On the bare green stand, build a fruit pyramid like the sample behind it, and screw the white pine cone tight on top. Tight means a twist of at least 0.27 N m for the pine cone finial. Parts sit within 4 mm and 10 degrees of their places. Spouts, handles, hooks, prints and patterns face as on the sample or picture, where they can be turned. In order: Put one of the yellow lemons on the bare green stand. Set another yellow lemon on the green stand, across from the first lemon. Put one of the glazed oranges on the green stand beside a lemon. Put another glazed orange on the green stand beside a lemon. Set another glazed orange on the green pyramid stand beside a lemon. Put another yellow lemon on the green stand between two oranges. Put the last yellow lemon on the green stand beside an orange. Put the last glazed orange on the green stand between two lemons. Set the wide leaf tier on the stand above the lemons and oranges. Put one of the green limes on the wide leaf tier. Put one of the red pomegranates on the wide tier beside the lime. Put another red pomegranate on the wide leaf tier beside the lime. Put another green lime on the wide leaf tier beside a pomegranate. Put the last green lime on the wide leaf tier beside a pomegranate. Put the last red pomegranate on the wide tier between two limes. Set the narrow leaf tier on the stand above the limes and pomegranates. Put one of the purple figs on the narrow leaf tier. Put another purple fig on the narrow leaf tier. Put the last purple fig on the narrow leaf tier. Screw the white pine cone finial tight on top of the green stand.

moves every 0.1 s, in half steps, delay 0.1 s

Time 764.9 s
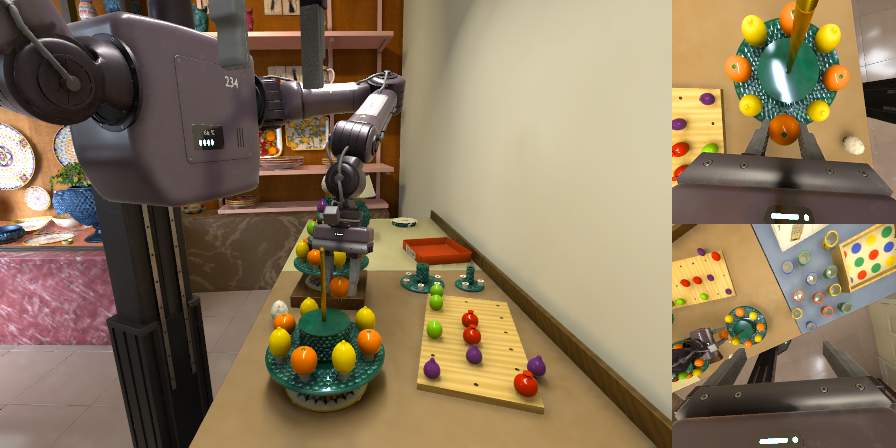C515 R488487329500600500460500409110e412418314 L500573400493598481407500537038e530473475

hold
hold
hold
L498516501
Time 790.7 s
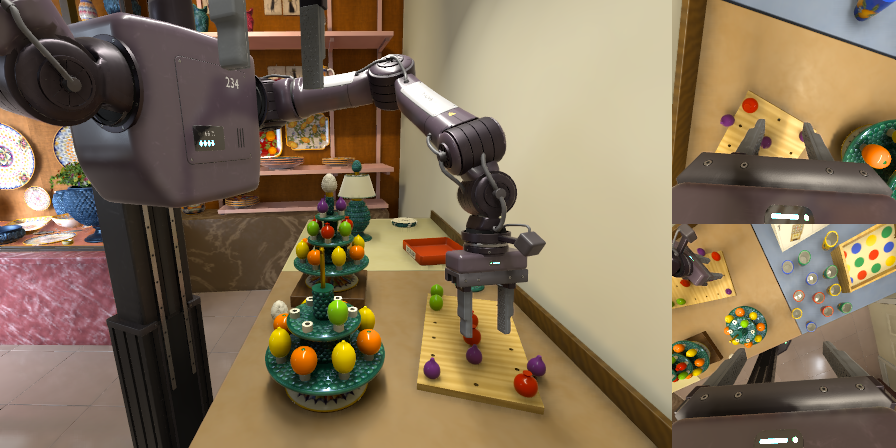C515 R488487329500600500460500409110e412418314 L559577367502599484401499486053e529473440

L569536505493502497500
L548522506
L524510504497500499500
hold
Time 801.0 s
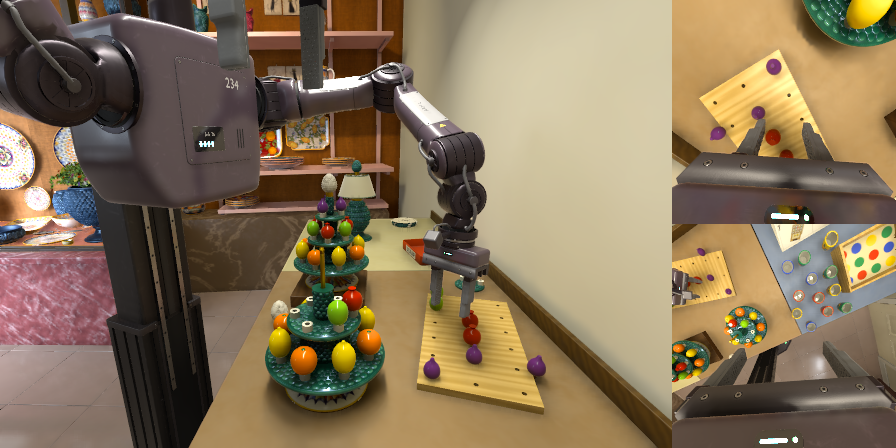C515 R488487329500600500460500409110e412418314 L555583398496600497438500579053e532473458

L546512518503502493500e502520487
L522504510
hold
hold
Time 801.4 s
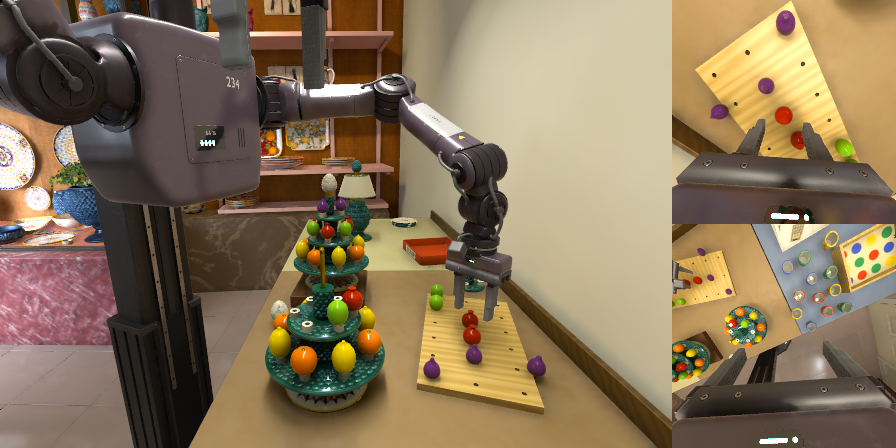C515 R488487329500600500460500409110e412418314 L567587402500600500439500579053e532478457

hold
L499516503
L498536501
L497554502
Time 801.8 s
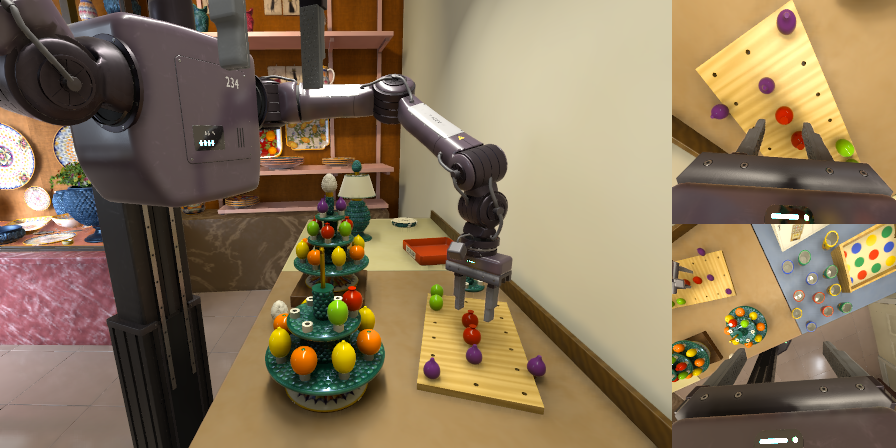C515 R488487329500600500460500409110e412418314 L567588402500600500439500579053e532479456

L497562499
L498554501e493550485
L498536501
L498516504
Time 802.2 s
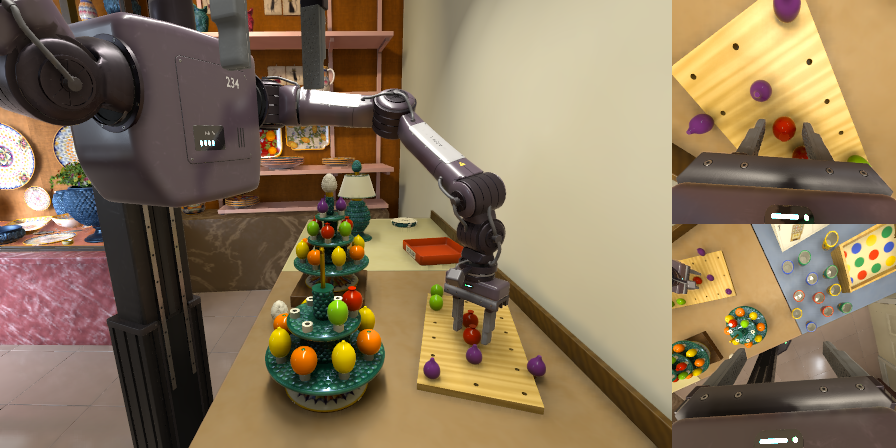C515 R488487329500600500460500409110e412418314 L567601402500600500439500579053e532488453

L497502502
hold
L498498501500500500460
L498498501500500500460
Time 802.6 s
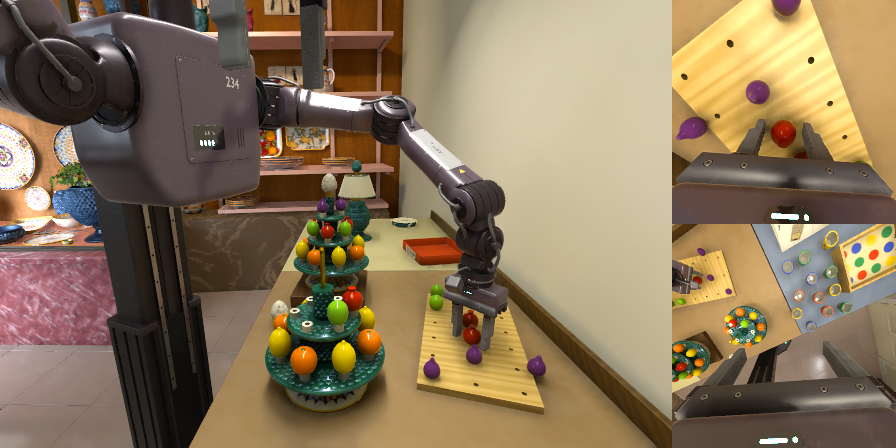C515 R488487329500600500460500409110e412418314 L566603402500600500439500579053e531490453

L498498501500500500460
L498498501
L498498501500500500460
L497498502500500500465
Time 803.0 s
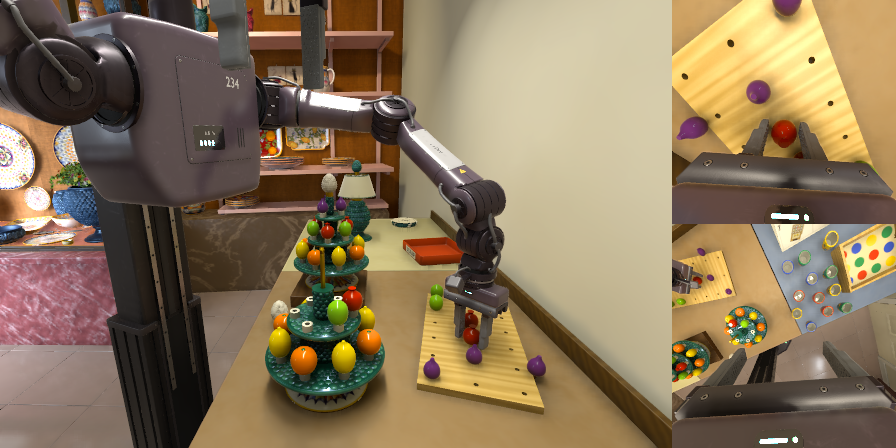C515 R488487329500600500460500409110e412418314 L567603402500600500439500579036e531490453

hold
hold
hold
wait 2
L498474501
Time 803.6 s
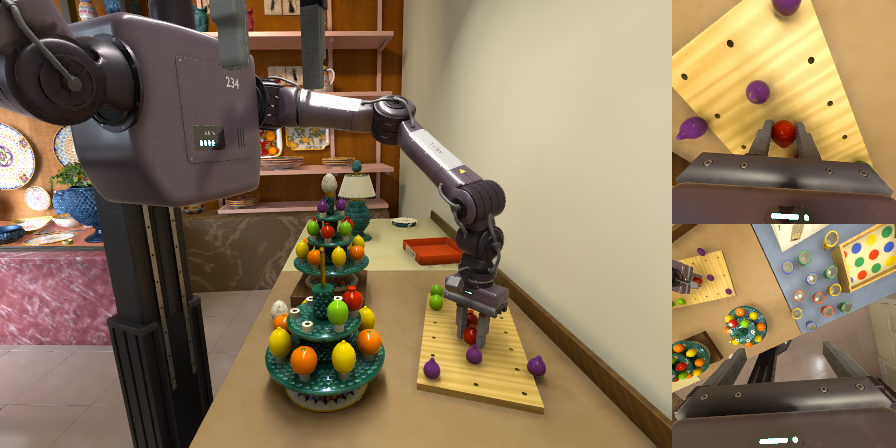C515 R488487329500600500460500409110e412418314 L567603402500600500439500579032e531490453

L495448496
L480430482500504500500
L462426465500508500500
L445432449500508500500
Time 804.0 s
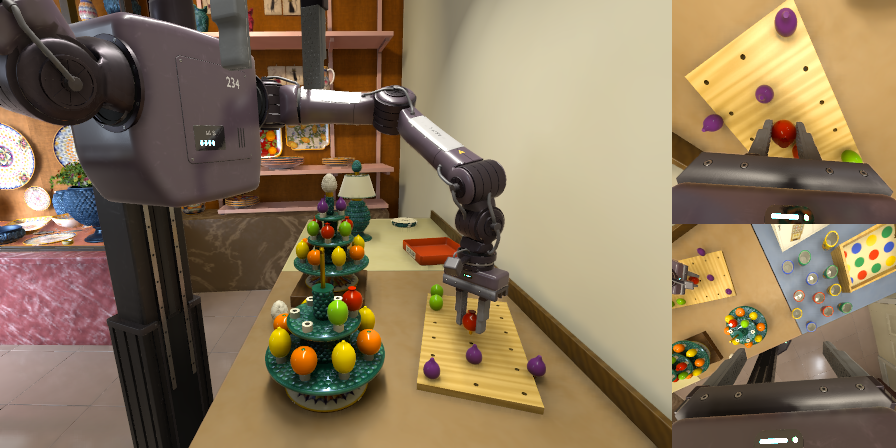C515 R488487329500600500460500409110e412418314 L564592399500600500441500581032e532484455

L433444440500508500500
L427450439500508500500e495472465
L427452442501508502500
L423450444501508502500
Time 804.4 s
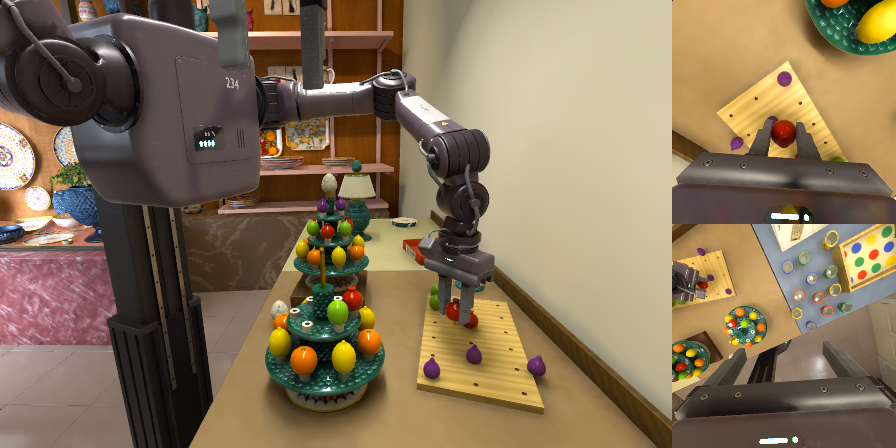C515 R488487329500600500460500409110e412418314 L550579386500600500446500584032e532477452

L421450448500508500500
L420450453500508500500
L418448454500506500500e488466461
L416448458500506500500e483456457
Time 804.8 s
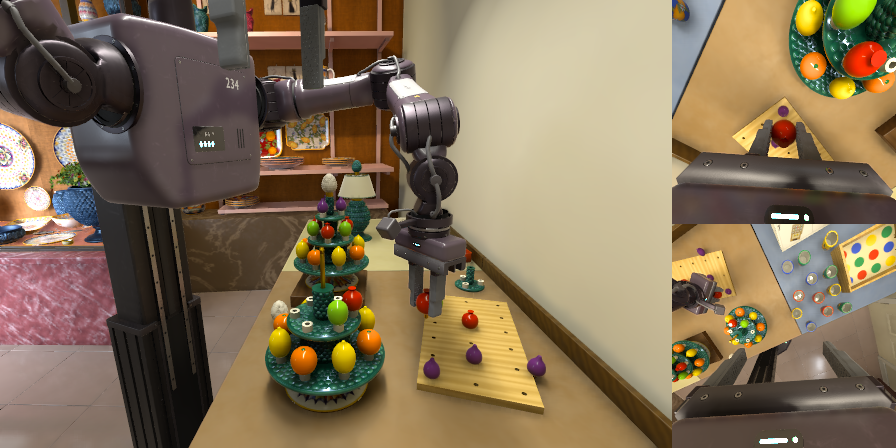C515 R488487329500600500460500409110e412418314 L532568375500600500451500587032e530472444

L414448464500508500500e482464459
L411448470499508503500e480462463
L411448477499508503500e475454464
L407454487500508500500e475458466
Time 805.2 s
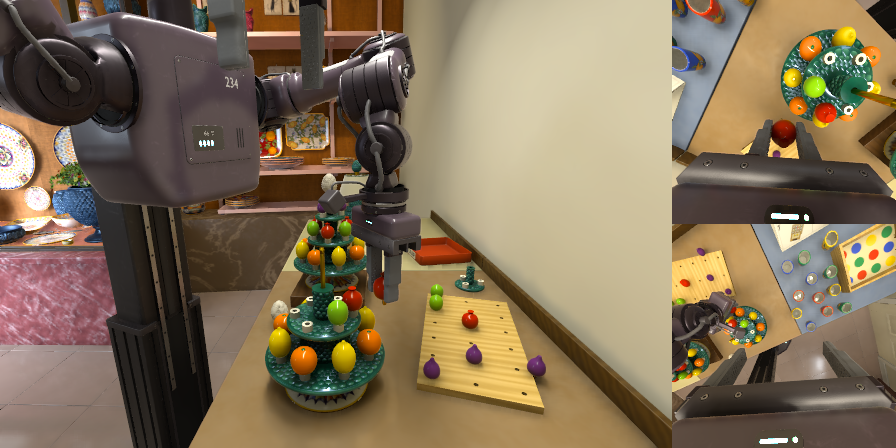C515 R488487328500600500460500409110e412418314 L513557366500600500456500590032e526463436

L403462494500508500500e471458468
L402484509500508500500e479476473
L409508521500508500500e490498480
L434524526e499512487
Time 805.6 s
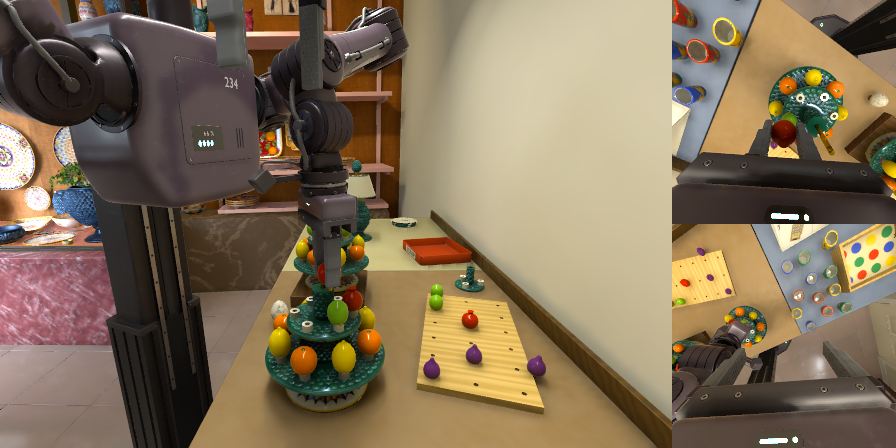C515 R487487328500600500460500409110e412418314 L495551365501600500461500592032e521454429

L464530525499504503500e503518493
L484522517
hold
hold
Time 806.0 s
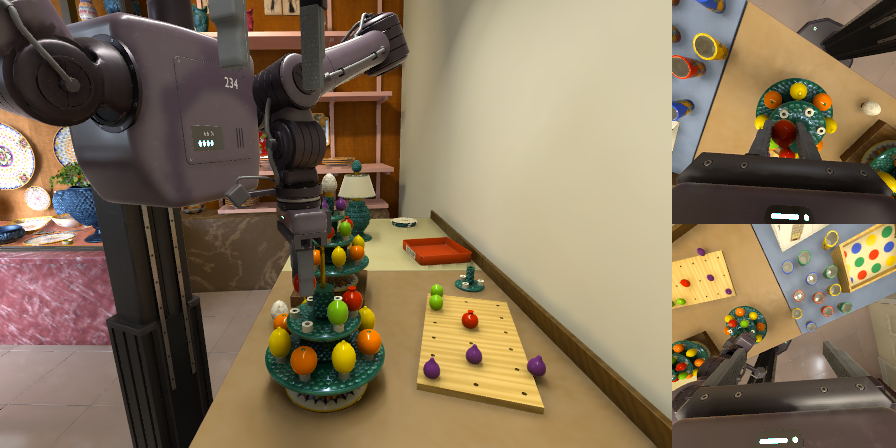C515 R488487329500600500460500409110e412418314 L485557370500600500464500593032e521457427

hold
L497516502
L499534503
L500544504
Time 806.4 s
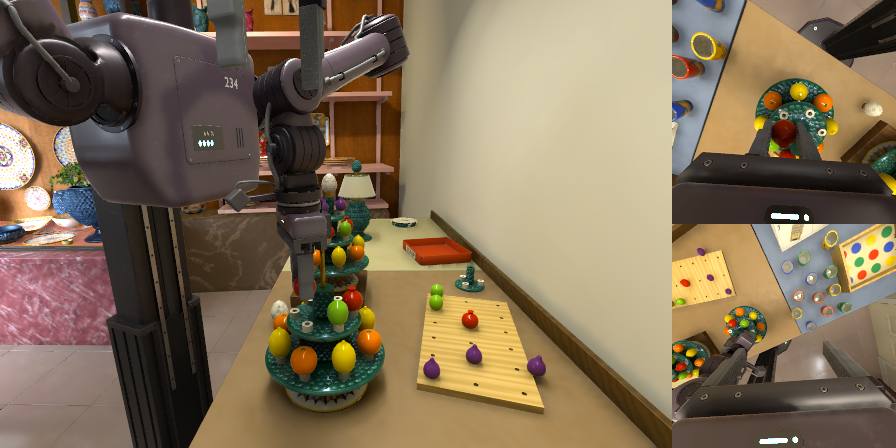C515 R487487328500600500460500409110e412418314 L485559370500600500464500593032e521458427

L502544503499500498500
L499534503
L497522502
L498518504
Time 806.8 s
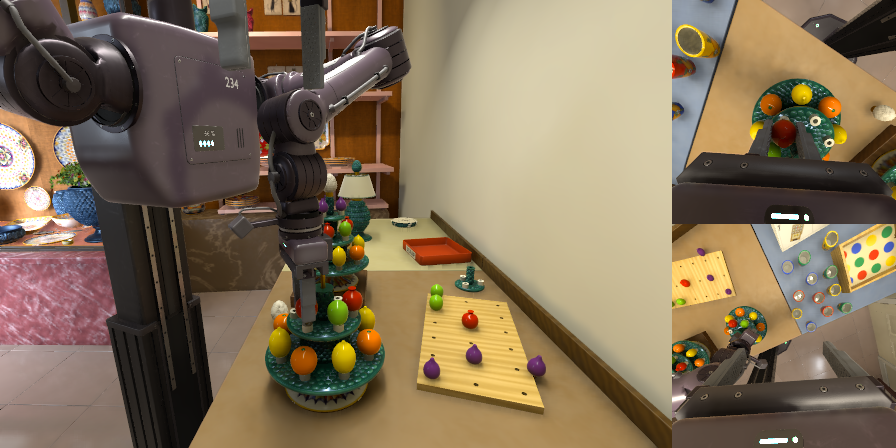C515 R488487328500600500460500409110e412418314 L485568370500600500464500593032e521463424

L499516503
L499510503
hold
hold
L499502503500500500510
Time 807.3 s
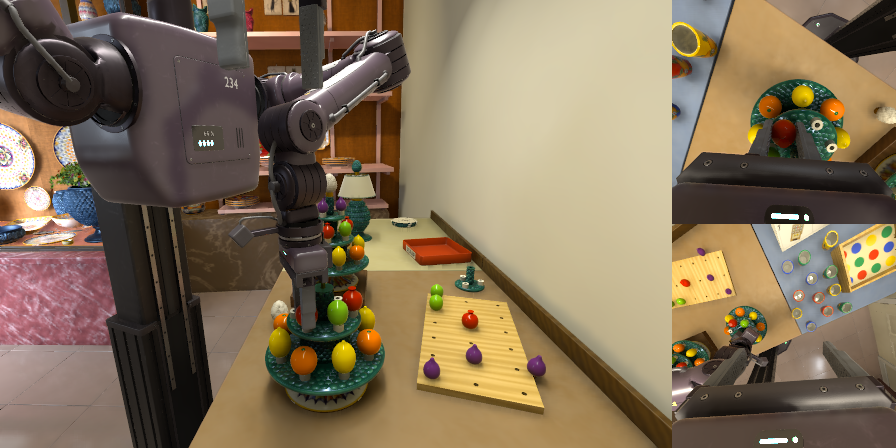C515 R488487329500600500460500409110e412418314 L485570370500600500464500593032e521465423

hold
hold
hold
hold
hold
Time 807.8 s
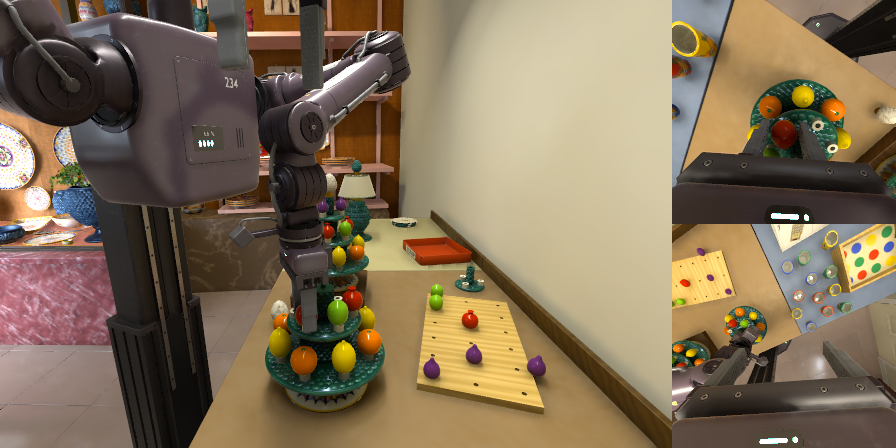C515 R488487328500600500460500409110e412418314 L485571370500600500464500593042e521465423

hold
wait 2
L499474503
L499444503
L500418507e499450524
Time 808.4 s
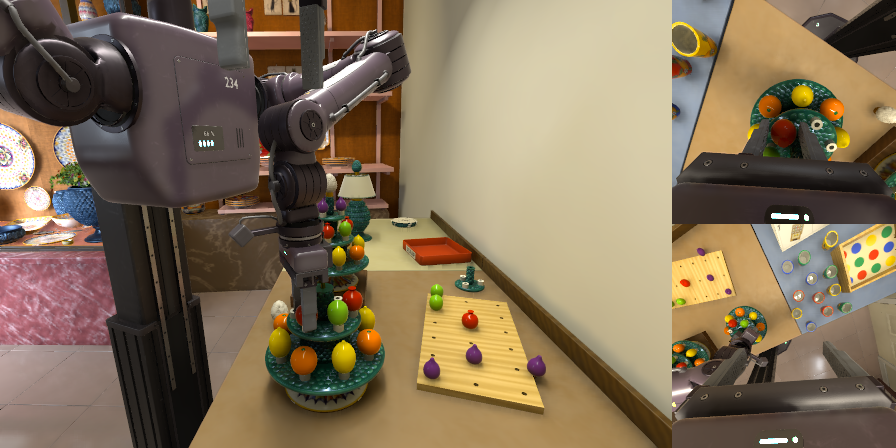C515 R488487328500600500460500409110e412418314 L485568370500600500464500593042e521464424

L504400514500502500500e496436535
L512396523
L523402537e497436563
L536420555500502500500e495434580
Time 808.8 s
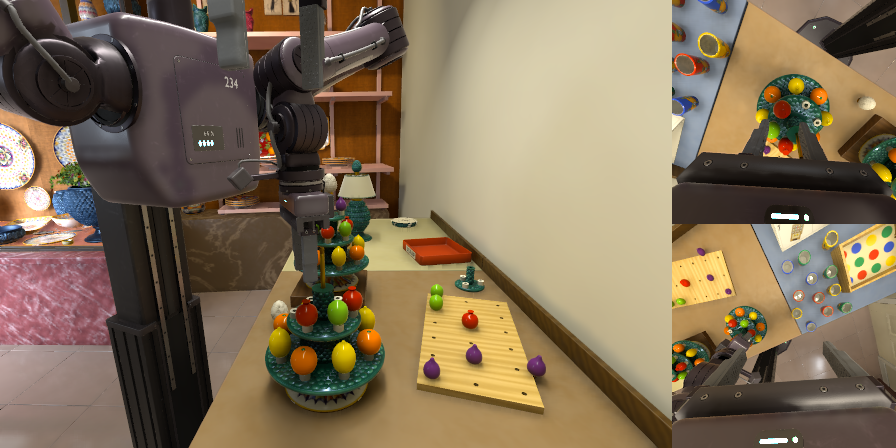C515 R487487328500600500460500409110e412418314 L487548372500600500465501594042e521452432

L549440568500502500508e501454593
L560468578501502502500e509484598
L567492583e510502597
L573514580e509514591
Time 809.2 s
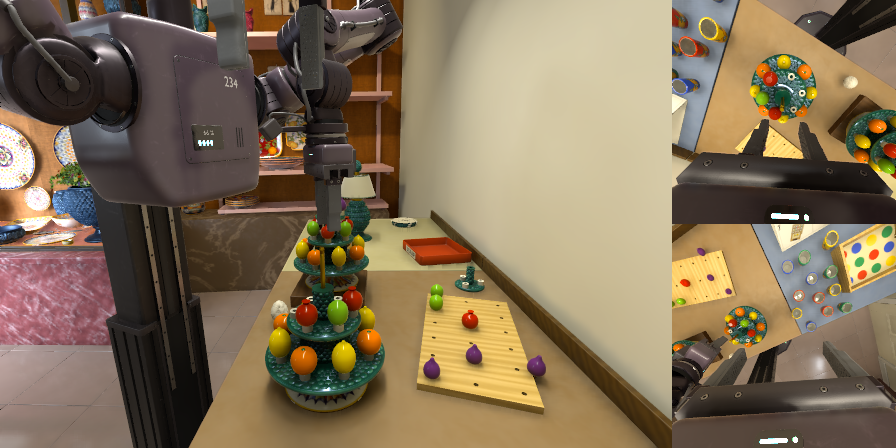C515 R487487329500600500460500409110e412418314 L497535386500600500466501594042e521442453

L571530574502502499500
L569540570
L567546567
L567552562499502498500
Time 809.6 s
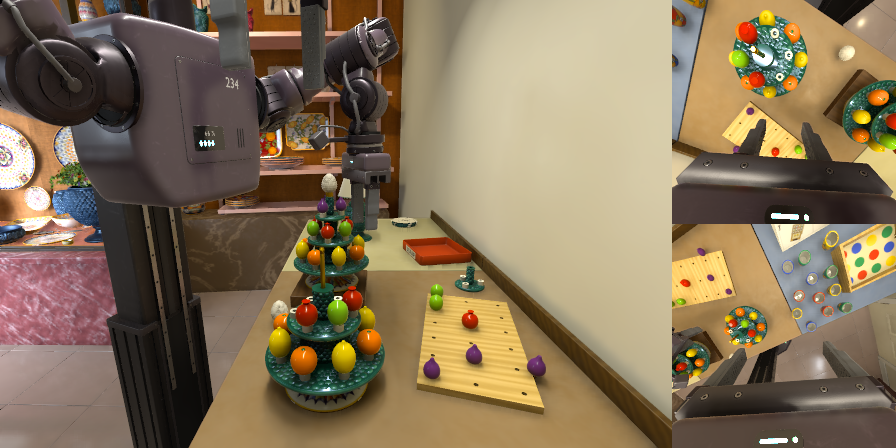C515 R488487329500600500460500409110e412418314 L514541402500600500467500594050e523446472

L567558560e502532548
L566562558e500528538
L565564556502502499500e503534531
L565564552e506548529
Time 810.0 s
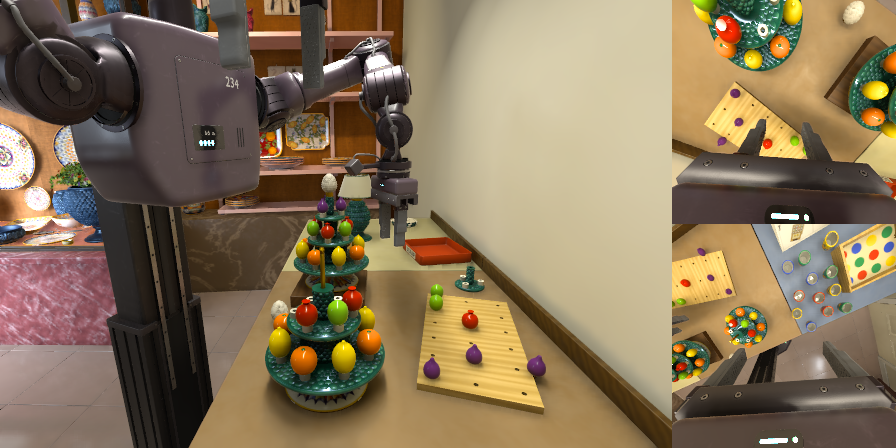C515 R488487329500600500460500409110e412418314 L529554416500600500468500595050e523454483

L564566547e507554526
L563570548e506564525
L561570549499502498500e504566521
L561570549e503554512
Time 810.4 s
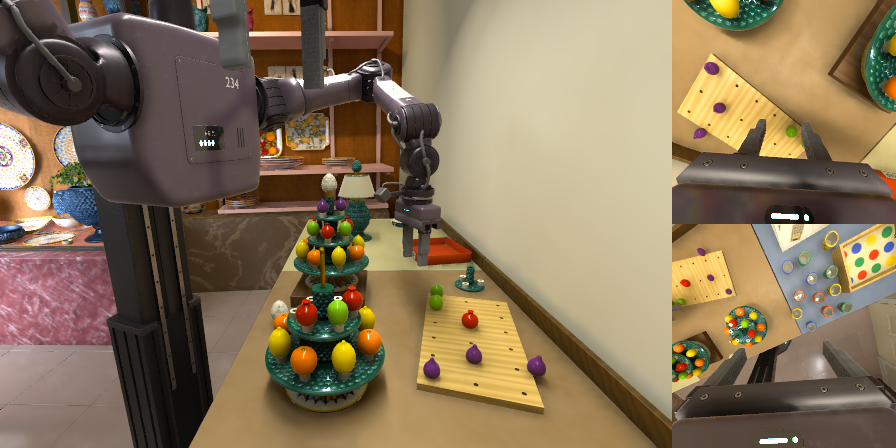C515 R488487329500600500460500409110e412418314 L543569427500600500469500595050e524466490

L557568547e504540500
L546556537
L532538525
L515518512
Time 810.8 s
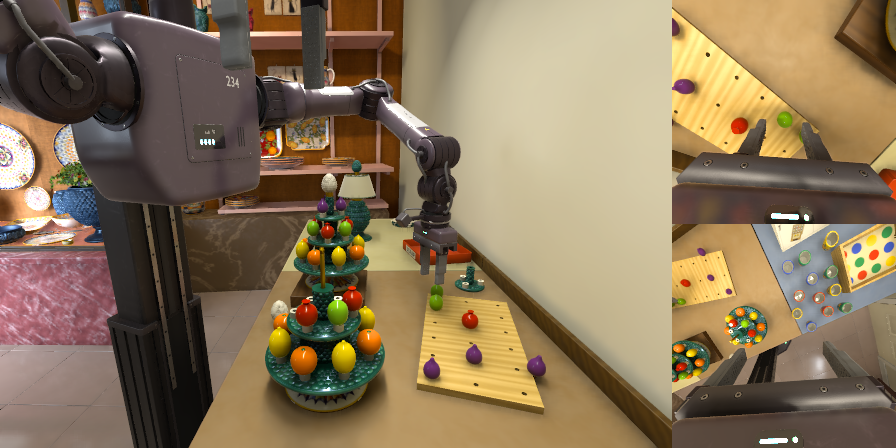C515 R488487329500600500460500409110e412418314 L556584437500600500470500595050e525475492

hold
L497498499
hold
hold
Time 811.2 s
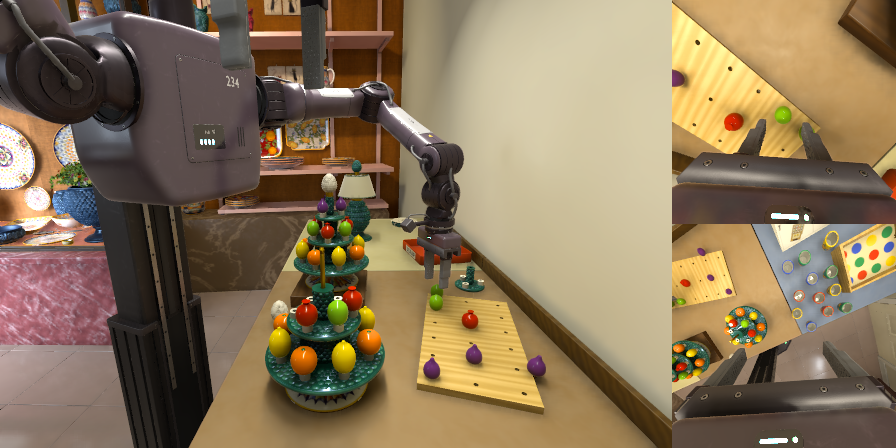C515 R488487329500600500460500409110e412418314 L558587439500600500470500595050e525476492

hold
L496498498
L495498496
hold
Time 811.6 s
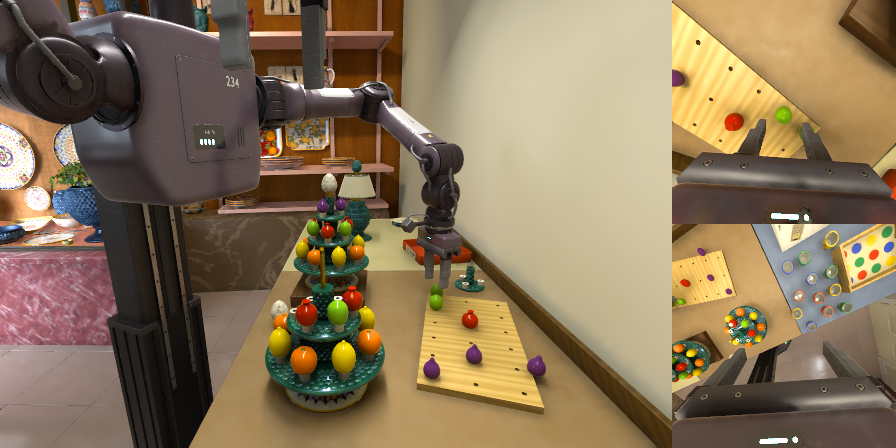C515 R488487329500600500460500409110e412418314 L558587438500600500470500595050e525476492

L497498499
hold
hold
L498514501
L498534501e506524487
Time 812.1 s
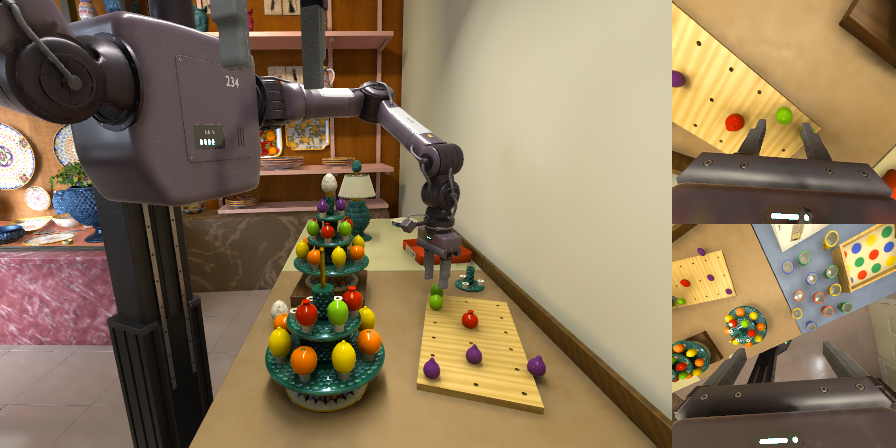C515 R488487329500600500460500409110e412418314 L558587438500600500470500595050e525476491

L498552501e508540483
L500562500e510542478
L497552499500502500500e508534479
L496536500e507524481
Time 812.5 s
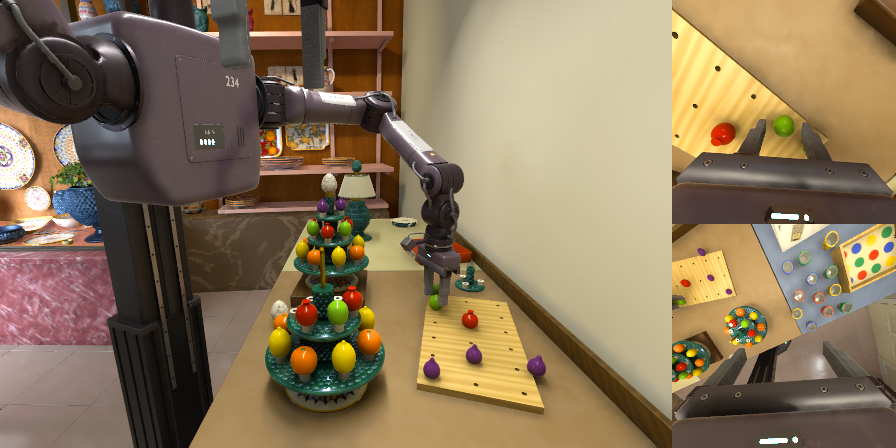C515 R488487329500600500460500409110e412418314 L558599438500600500470500595050e526483489

L497514499
L497502499
hold
L498498501500500500460
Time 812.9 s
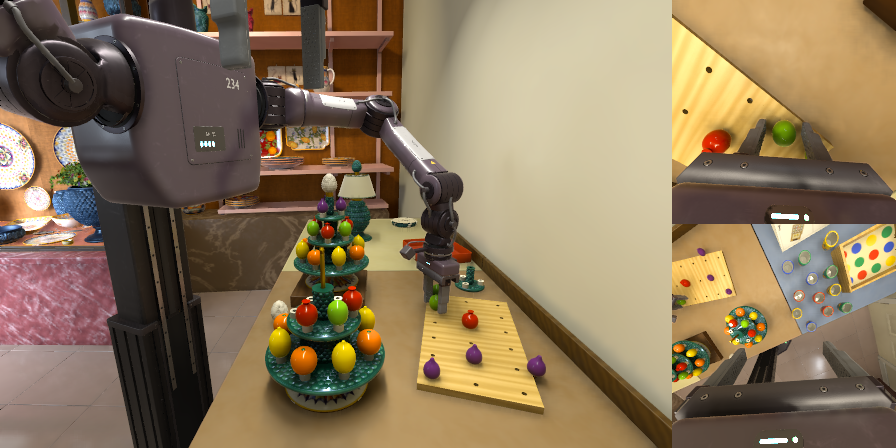C515 R488487329500600500460500409110e412418314 L558602438500600500471500596050e527486487

L498498501500500500460
L497498499500500500460
hold
L497498499500500500465
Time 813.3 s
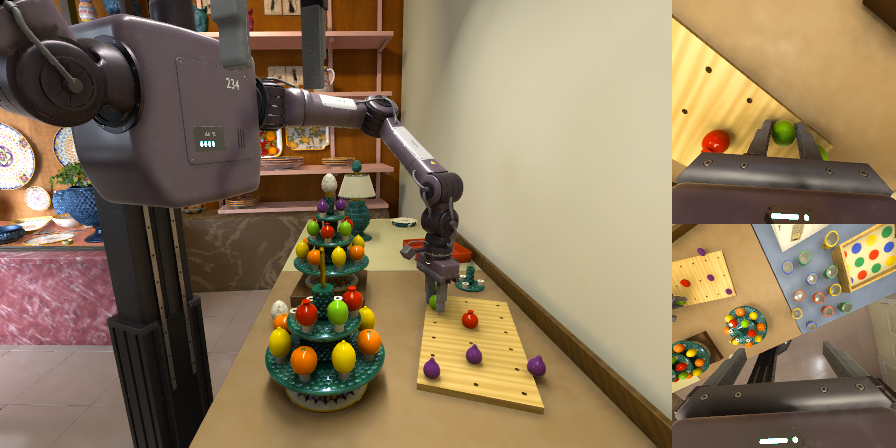C515 R488487329500600500460500409110e412418314 L558602438500600500471500596032e527486487

hold
hold
L498498501
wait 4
L497474499
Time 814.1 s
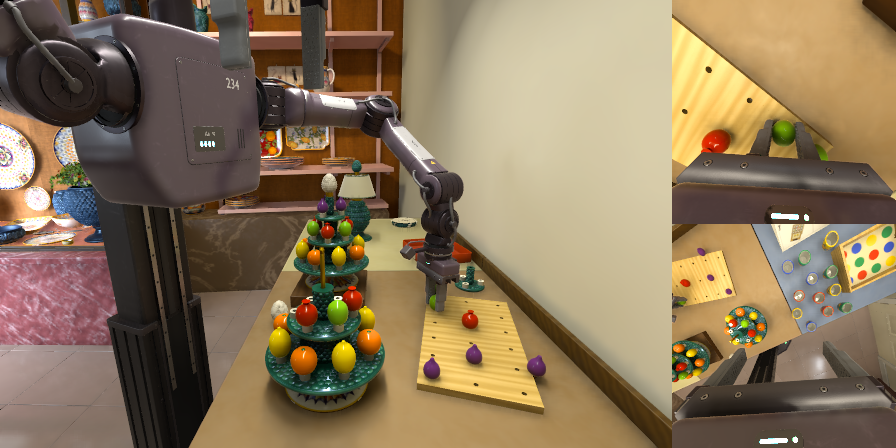C515 R488487329500600500460500409110e412418314 L558602438500600500471500596030e527486487

L492450498
L467432497502506499500
L440426494502514499500
L423426489500516500500
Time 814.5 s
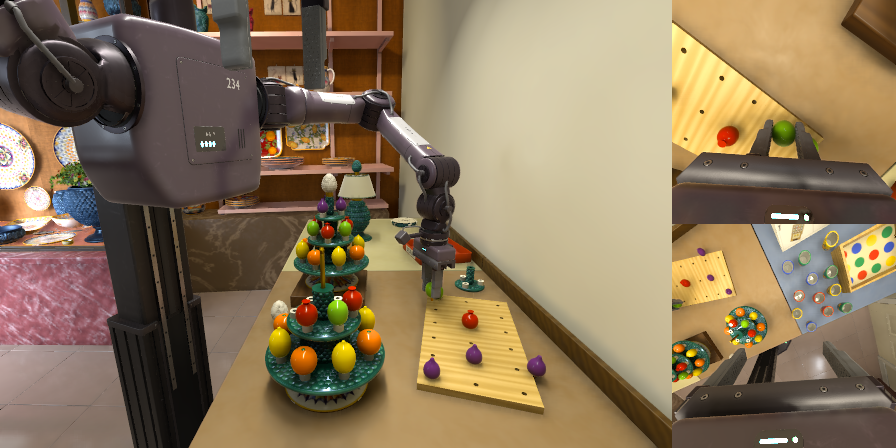C515 R488487329500600500460500409110e412418314 L554591438500600500474500597030e525481491

L415430484500516500500
L414434478500516500500e492474510
L412438472501518502500
L409444467501518502500
